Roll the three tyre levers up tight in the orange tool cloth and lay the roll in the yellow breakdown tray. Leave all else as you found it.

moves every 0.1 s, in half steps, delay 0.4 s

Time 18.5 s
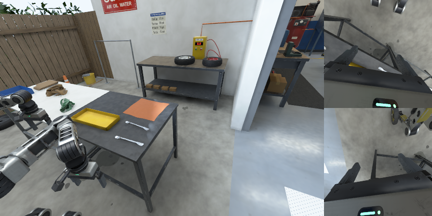C533 R415643329500600500400500510110e369601383 L318623402500600500400500509110e248584393

hold
B502500494
B508500480
B516499462
R502502499 B522499448
L503502501 B524499442
L502500499 B523499445
B518499455
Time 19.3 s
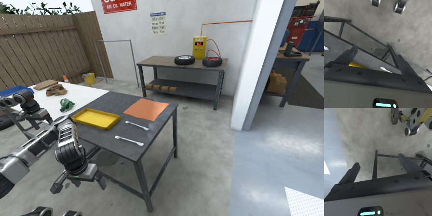C533 R418643324500600500402500517110e374601382 L326623404500600500402500517110e254584399

B511500471
R500498500
R498498501 L497498499
hold
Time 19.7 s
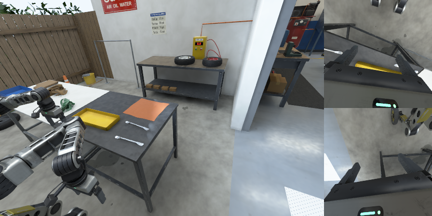C533 R421644315500600500405500531110e388601378 L342623408500600500405500531110e272584414

hold
hold
hold
R498490494495498503500e497490502 L491506511500508500494
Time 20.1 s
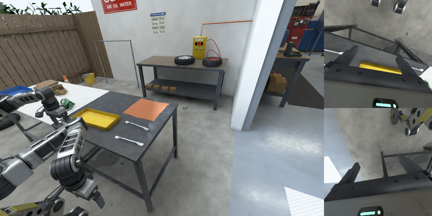C533 R421643314500600500406500533110e389601377 L344623408500600500406500533110e274584416

R496478488487494506500e494486502 L480512524500516500481
R492458478476488511500e491496504 L465518537500526500500
R488438469465486519500e491504504 L457522547500532500488e476510511
R485420464454486525500 L453524552500536500500e451522514
R482406466446486528500 L452524553500536500487e453524513
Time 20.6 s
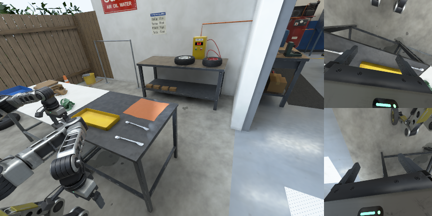C533 R421642313498600497405499532110e388600377 L342624409500600500407500537092e271585416

R476396473443490530500 L452526553500536500500e451522510
R473392482441494531500 L453528552500536500487e456518506
R471388496438500530500 L453524552500536500500
R468388510438506530500 L453524552500536500488
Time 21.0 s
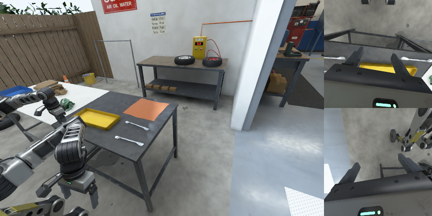C533 R418627306485594468403493523110e386601379 L333628419500600500419500558067e261590419

R464390525440512529500 L454524553500536500500
R460394537440518529500 L456524552500536500493
R454402553442524525500 L453526552501538502500
R450412569446532520500 L453526552503538501500
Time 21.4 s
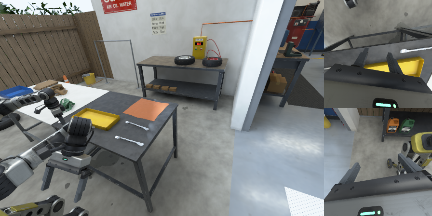C533 R412603304468565431405482526110e383608380 L322634431500600500438500578041e251594421

R447426585451538517500 L453524552500536500500
R445440596454544515500e500530493 L453524552500536500500
R447456607459548507500 L454524553500536500500
R450472615464548501500e526540477 L453524552500536500500
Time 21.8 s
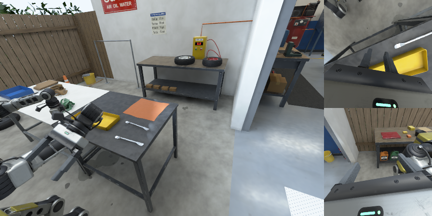C533 R402578316445519419417481552110e382617379 L311640444500600500465500594034e244598420

R460490615471548496500e573572440 L455524548500536500500
R466506613476548490500e599574415 L459522546503534501500
R474524617480548485500e600550406 L460522547503534501500
R479538624482550478500e586524414 L455524551500534500500
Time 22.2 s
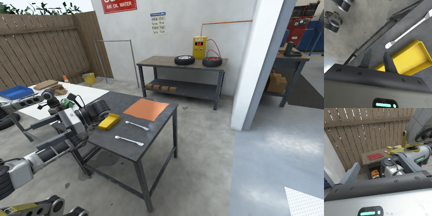C533 R391568335423494437437495577110e384624376 L302645454500600499488501599034e239600420

R488554623485550471500e576504423 L453526552500536500500
R499566618487546467487e564490434 L455524551500536500500
R510576612491542462500e562474438 L462520543500530500500
R520584606493538459488e559464437 L472516534500524500500
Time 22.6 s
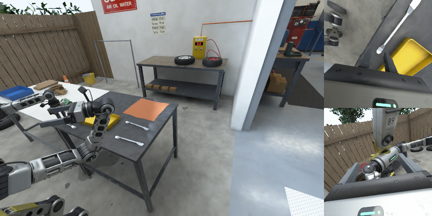C533 R384572364404495473472516595110e404635358 L291651466500600500518500598034e237602419

R529592594495534455500e553454444 L484510519501514502500
R538598586496530452487e544448455 L495502506
R546602577496524449500e535444466
R553604570495518447488e525442480
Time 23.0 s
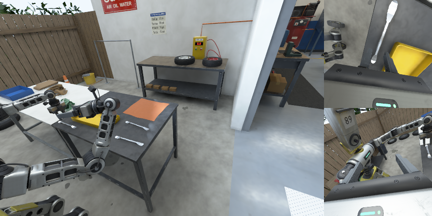C533 R385588389402521503508526596085e417630345 L283656476500600499539501592034e238604420

R561606560494512446500e513450498 L500500500
R565606552493508444487e504460512
R570604544492504442500e495474521
R573600539491502441487e489482527
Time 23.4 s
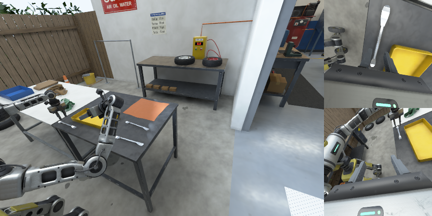C533 R394610407418555517534522592060e424618338 L282656477500600500541500591034e238604420

R577598534490498439500
R579596530488492440500
R578586524487490443500
R571570519488490448500
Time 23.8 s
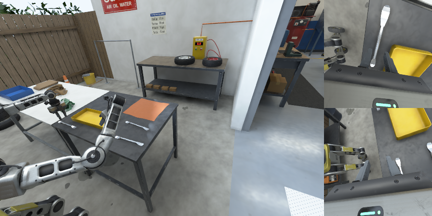C533 R409633417449585514544511589034e423612343 L282656477500600500541500591034e238604420

R552550512492490460500
R533530509495492475500
R518514505495496486500
hold
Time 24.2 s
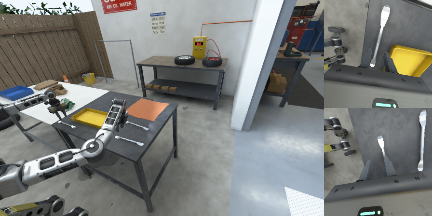C533 R426652422488599503541502591034e419611350 L282656477500600500541500591034e238604420

R500500500
hold
R500502500
R500510500 L500510500
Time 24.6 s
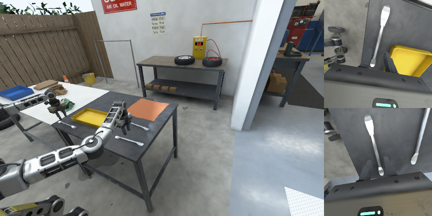C533 R430656423500600499537501593034e417611353 L282656477500600500541500591034e238604420

R499522498 L502522499
R498542497 L503542498
R497560495500502500500 L505560497
R498566494 L503566498
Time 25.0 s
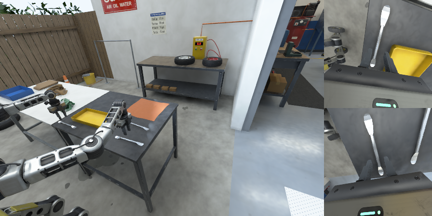C533 R430657423500600500537500593034e417611353 L282657477500600500541500591034e238604420

R499562496 L503562498
R499550498 L503550498
R497536499 L502536499e501508497
R499520498 L500520500
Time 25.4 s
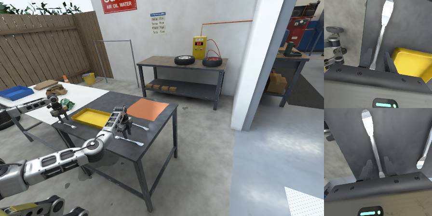C533 R430668422500600499538501592034e418616351 L283668476499600500541501591034e239610419

R499518498 L500518500
hold
hold
R499508498 L500508500500500500500
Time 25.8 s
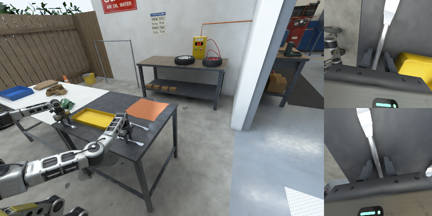C533 R430675422500600500538500592034e417619351 L283675476500600500541500591034e239612419

R499498498500500500466 L500498500500500500466
R500496500 L500496500
R500496500
hold
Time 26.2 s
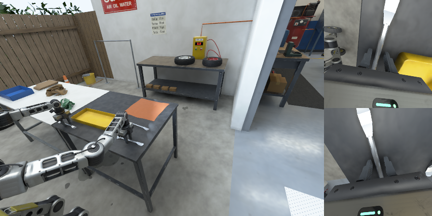C533 R430675422500600500538500592034e417619351 L283675476500600500541500591034e239612419

hold
hold
hold
hold
hold
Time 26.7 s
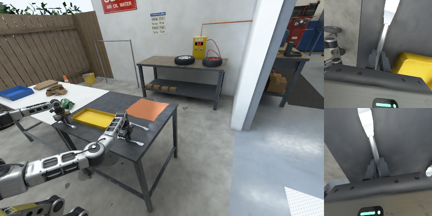C533 R430675422500600500538500592012e417619350 L283675476500600500541500591012e239612419

R500498500 L497498499
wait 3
R500484500 L502478499
R500466500 L501458497
R499444498 L497438492
R497426499 L493428483500496500500
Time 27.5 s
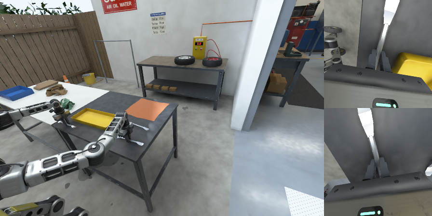C533 R430674422500600500538500592012e417619350 L283674476500600500541500591012e239612419

R500414500 L483438458500490500500
R500414500 L473458433500484500500
R499430498 L465474415498480501500e419484471
R500450500 L462480402497478499500
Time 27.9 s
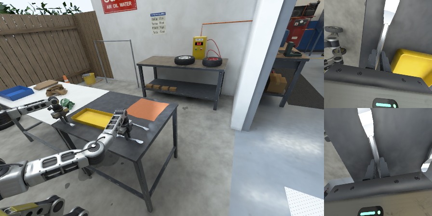C533 R429663422500600500538500592012e419615350 L282662474500600500540500592012e235607419

R500474500 L461484398497476499500
L461484398497476499500
L463486397498476501500
L461484398500476500500
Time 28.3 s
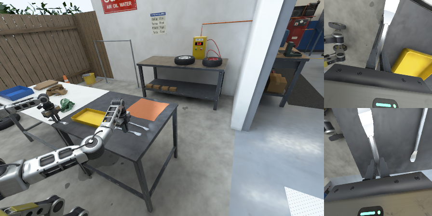C533 R429649422500600500538500592012e419608352 L277656459500600501529500596012e218604413

L460484396499476498500
L460486396497476499500
L461486398498474501500
L463484401498476501500
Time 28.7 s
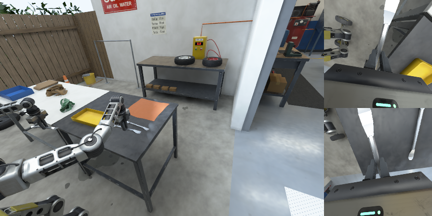C533 R429647422500600500538500592012e419607352 L268652437500600501511499599012e203603402

L469486420497482499500
L477492443497486499500
L490496471
L498498490
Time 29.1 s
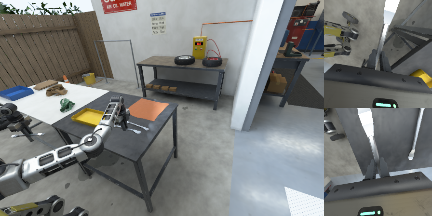C533 R429647422500600500538500592012e419607352 L259649415500600501492499600012e191602388

hold
hold
hold
B500500497
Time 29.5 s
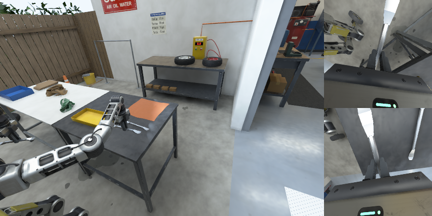C533 R429647422500600500538500592012e419607352 L256647404500600500484500599012e187601383

B500500492
B501500485
B502500479
R502500499 B502500472
B502500467
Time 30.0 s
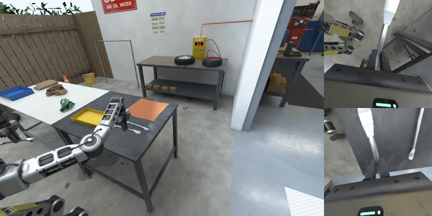C533 R430647420500600500539500592012e419607350 L256647405500600500485500599012e188601384

R502498499500502500500 B503500461
B503500456
L503500501 B503500451
R501498497 B504500446
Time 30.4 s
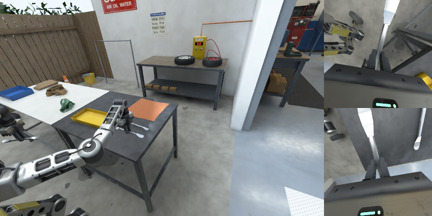C533 R439647410500600500547500588012e422607341 L264647409500600500493500600012e194601394

B504500441
B504499436
R499500498 B505499433
L500498500 B505500429
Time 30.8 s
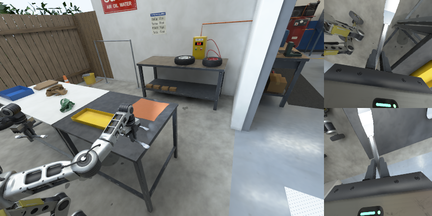C533 R452647390500600500560500580012e425607325 L279647415500600500508500600012e208601410

B505500426
B505500423
B505499421
B506499419
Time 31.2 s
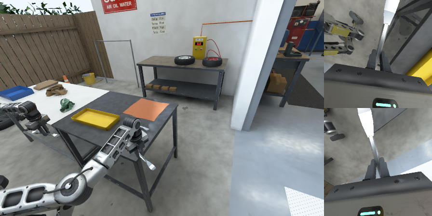C533 R465647359500600500575500566012e425607300 L301647419500600500528500596012e230601429

B506500418
B506500417
B506500416
R501498497 B506499416
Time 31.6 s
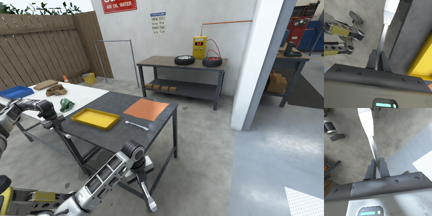C533 R471647320500600500589500546012e418607273 L327647418500600500551500586012e260601445

B505499416
B505499417
B506500418
B506500420
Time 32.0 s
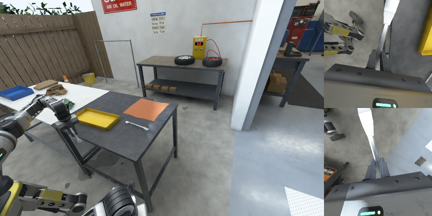C533 R468647279500600500598500522012e405607247 L353647411500600500571500570012e296601454

B505500423
B505500425
B505500428
R501500502 B505499432
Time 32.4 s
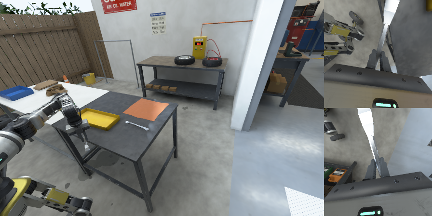C533 R454647240500600500600500497012e385607225 L376647397500600500586500550012e331601453

B504499436
B504500439
B504500444
B504500449
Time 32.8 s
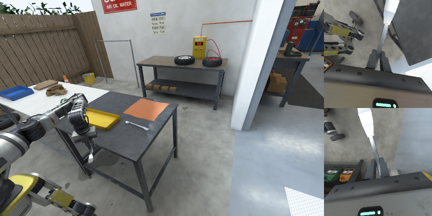C533 R435647210500600500597500475012e364607211 L393647380500600500595500530012e361601445

R501498502 B503500454
B503500459
B502500465
B502500471
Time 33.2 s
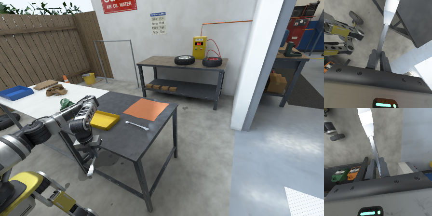C533 R415647190500600500591500458012e345607203 L403647365500600500599500513012e384601434

B502500477
B501500482
R504500502 L499500503 B501500488
R501498502
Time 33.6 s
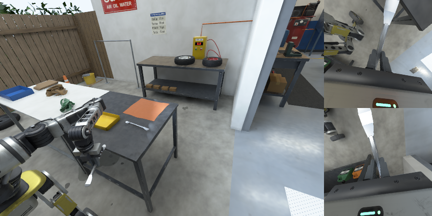C533 R401647180500600500586500449012e333607200 L408647354500600500600500502012e396601425

B501500501
B504500503
B508500505
B512500508
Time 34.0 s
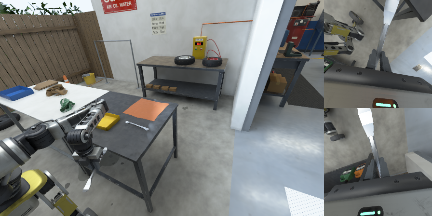C533 R396647176500600500584500445012e329607199 L410647350500600500600500498012e400601422

B516500511
L500498500 B520500513
B523500516
B526500518
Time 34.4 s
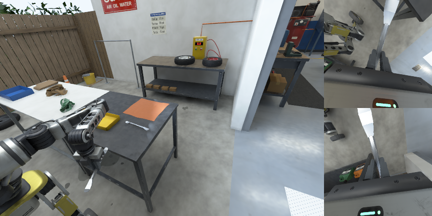C533 R401647176500600500585500447012e334607198 L412647351500600500600500500012e401601421

B529501520
R501500502 B533501523
R503500501500498500500 B536501525
R503500501 B540501527
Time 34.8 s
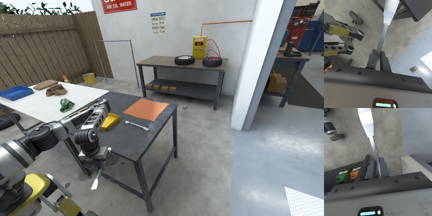C533 R416647176500600500587500451012e348607194 L419647350500600500600500504012e405601421

L498500501 B543501529
B546501531
B548502533
B551502535
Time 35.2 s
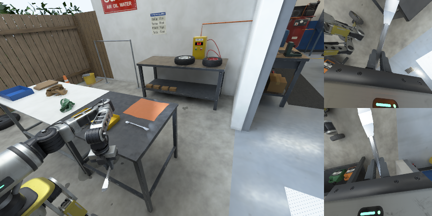C533 R441647177500600500591500458012e372607190 L431647351500600500599500512012e412601420

B554502537
B556502539
B558502541
B561502542
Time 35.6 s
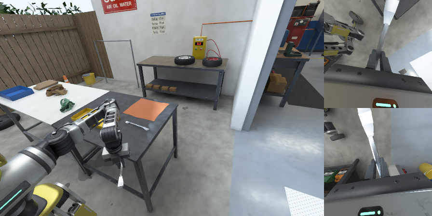C533 R474647181500600500595500468012e404607187 L446647353500600500598500522012e420601420

B563502543
B565503545
B567503546
L501498502500498500500 B569503547
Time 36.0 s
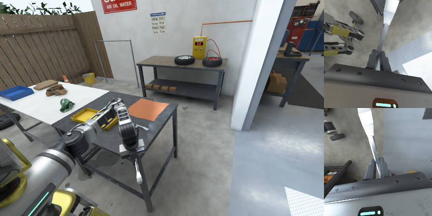C533 R514647190500600500598500480012e443607188 L464647358500600500594500534012e430601421

B570503548
B571503549
R499498503 L498500501 B572504550
B573504550
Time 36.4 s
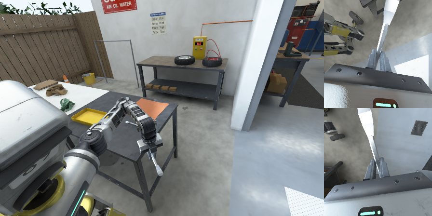C533 R557647207500600500600500494012e487607195 L484647366500600500588500547012e442601424

B574503551
B574503552
B575504552
B575504551
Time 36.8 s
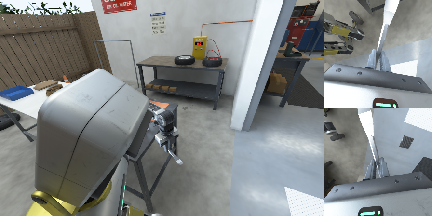C533 R600647232500600500600500509012e534607209 L504647378500600500580500560012e453601428

B575503551
B575503552
B575504552
B575504551
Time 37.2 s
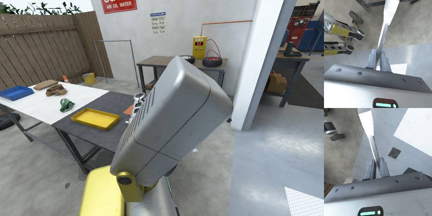C533 R641647265500600500597500525012e579607231 L523647393500600500569500572012e465601435

B574503551
B573503550
B571503549
B570503548
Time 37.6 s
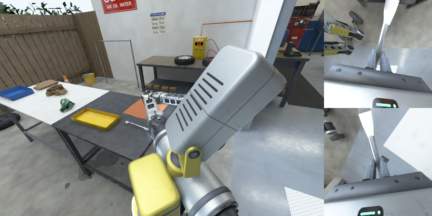C533 R676647303500600500592500540012e620607260 L539647412500600500557500582012e475601443

B569503548
B568503547
B566503546
B564503544
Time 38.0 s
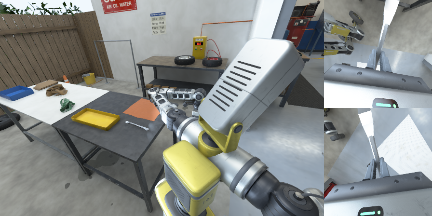C533 R704647345500600500585500553012e654607294 L552647431500600500544500590012e483601453

B562503543
B560502541
B558502539
B555502538
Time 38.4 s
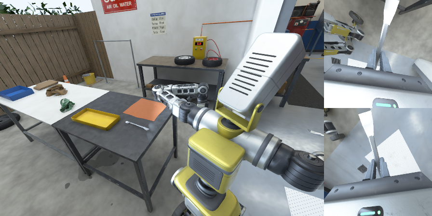C533 R723647387500600500576500565012e681607330 L560647451500600500530500595012e490601462

B553502537
B550501535
B547501532
R501498497 B544501530
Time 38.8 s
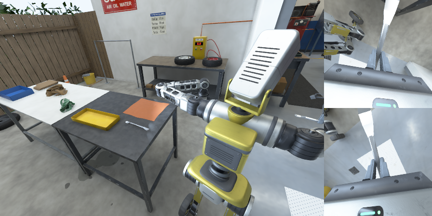C533 R736647430500600500567500574012e701607363 L566647471500600500517500599012e494601472

B541501528
B538501526
B535501524
B532501522
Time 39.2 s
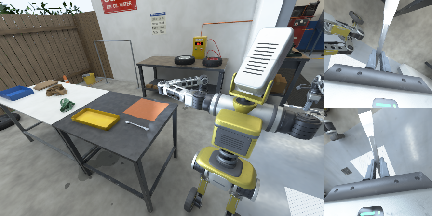C533 R741647458500600500560500580012e714607393 L569647484500600500509500600012e497601480

B528501519
B524500517
R501498497 L502498499 B521500515
B518500512
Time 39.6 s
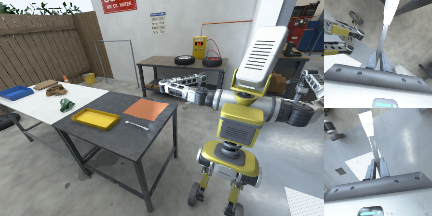C533 R744647482500600500554500584012e721607415 L570647496500600500501500600012e498601486

B514500509
B510500507
B506500505
B503500502
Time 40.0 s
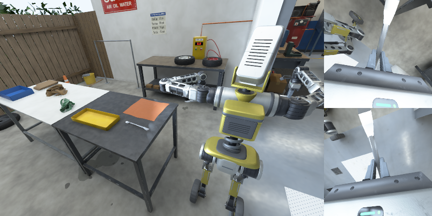C533 R745647497500600500550500587012e725607429 L570647503500600500496500600012e499601490

B503500502
B506500504
B511500509
L499500503 B517500513
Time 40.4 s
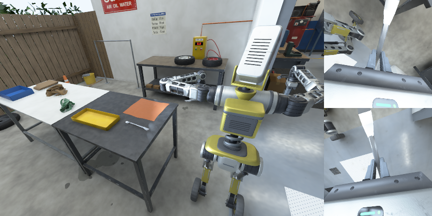C533 R745647502500600500549500587012e726607434 L570647505500600500495500600012e500601491

B522500517
B527501521
R499500503 B531501525
B536501528
